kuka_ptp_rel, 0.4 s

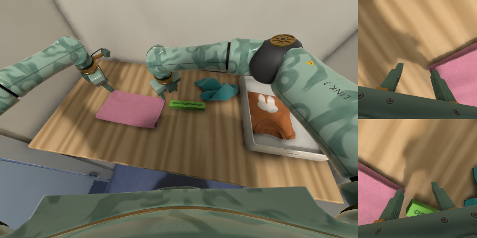R joints 96 -1 -104 71 101 -91 68, 561 30 40, 25 -8 -97, 55 -81 21, 58. L joints 78 46 -73 78 95 -88 -2, 624 325 39, 25 -3 -97, -83 -52 -20, 58. Torso joints 267. Base. Camera 163 -2 485, 50 -2 -87, -3 -100 0

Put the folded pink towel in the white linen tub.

R: PTP_REL {A1 0.83, A2 0.23, A3 0.32, A4 0.69, A5 0.89, A6 -0.76, A7 0.44}
L: PTP_REL {A1 0.69, A2 0.30, A3 0.11, A4 0.70, A5 0.76, A6 -1.11, A7 0.70}
